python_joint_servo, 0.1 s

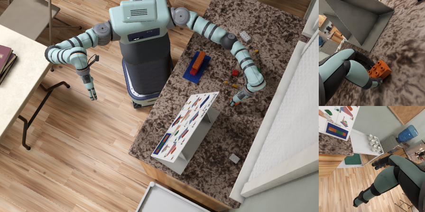R joints 108 90 -43 103 139 -127 86, 476 -313 292, 0 0 -100, 100 0 0, 81, tips 13 -10 103, 18 89 104, 3 90 105. L joints 80 67 -47 45 147 -105 -38, 626 413 27, 0 0 -100, -40 92 0, 27, tips 13 -19 104, 18 -58 105, 4 -58 105. Torso joints 164. Base. Camera 1183 -61 1870, -32 3 -95, 22 97 -5
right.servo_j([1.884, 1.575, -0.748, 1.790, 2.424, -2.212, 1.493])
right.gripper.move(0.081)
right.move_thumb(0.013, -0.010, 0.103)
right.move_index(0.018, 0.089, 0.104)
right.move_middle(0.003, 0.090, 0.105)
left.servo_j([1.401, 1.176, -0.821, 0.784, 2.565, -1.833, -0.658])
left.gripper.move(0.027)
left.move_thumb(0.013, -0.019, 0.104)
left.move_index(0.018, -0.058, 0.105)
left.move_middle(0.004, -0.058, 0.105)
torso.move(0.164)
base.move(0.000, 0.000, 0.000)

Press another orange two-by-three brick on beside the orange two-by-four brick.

left.servo_j([1.441, 1.181, -0.821, 0.771, 2.580, -1.879, -0.620])
left.gripper.move(0.011)
left.move_thumb(0.015, -0.039, 0.098)
left.move_index(0.017, -0.043, 0.101)
left.move_middle(0.004, -0.051, 0.103)
